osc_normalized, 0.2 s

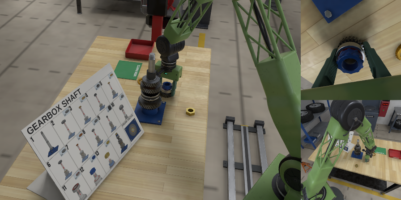R 708 -96 889, 0 0 -100, 96 27 0, 54. Base. Camera -21 924 1772, 50 -63 -60, -76 -65 4

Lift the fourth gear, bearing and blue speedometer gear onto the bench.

[0.001, 0.001, -0.016, 0.000, 0.000, 0.000, -0.27, 0.000, 0.000, 0.000]
